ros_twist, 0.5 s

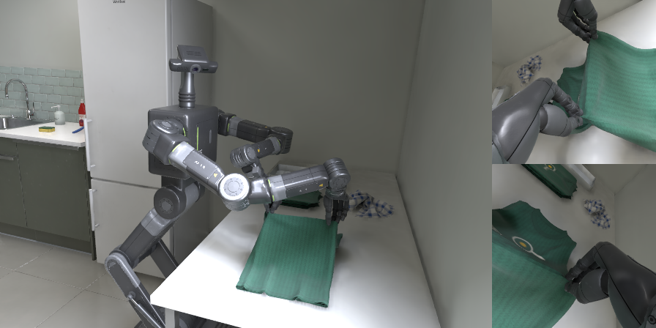R 582 -93 962, 0 0 -100, 4 100 0, 1, tips 14 34 125, 21 50 125, 3 50 127, -13 47 121, -28 49 109. L 377 -89 963, 0 0 -100, -84 -54 0, 0, tips 14 -38 125, 22 -50 125, 8 -50 125, -13 -47 122, -28 -49 109. Base. Camera 645 -1245 1450, -29 92 -26, 95 31 4

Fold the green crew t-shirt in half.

right_twist: {linear: {x: 0.001, y: 0.000, z: 0.042}, angular: {x: 0.02, y: 0.00, z: 0.00}}
right_gripper: {position: 0.000}
right_thumb: {thumb_x: 0.000, thumb_y: 0.000, thumb_z: 0.000}
right_index: {index_x: 0.000, index_y: 0.000, index_z: 0.000}
right_middle: {middle_x: 0.000, middle_y: 0.000, middle_z: 0.000}
right_ring: {ring_x: 0.000, ring_y: 0.000, ring_z: 0.000}
right_little: {little_x: 0.000, little_y: 0.000, little_z: 0.000}
left_twist: {linear: {x: 0.000, y: -0.001, z: 0.043}, angular: {x: 0.01, y: -0.03, z: -0.06}}
left_gripper: {position: 0.000}
left_thumb: {thumb_x: 0.000, thumb_y: 0.000, thumb_z: 0.000}
left_index: {index_x: 0.000, index_y: 0.000, index_z: 0.000}
left_middle: {middle_x: 0.000, middle_y: 0.000, middle_z: 0.000}
left_ring: {ring_x: 0.000, ring_y: 0.000, ring_z: 0.000}
left_little: {little_x: 0.000, little_y: 0.000, little_z: 0.000}
cmd_vel: {linear: {x: 0.000, y: 0.000}, angular: {z: 0.000}}
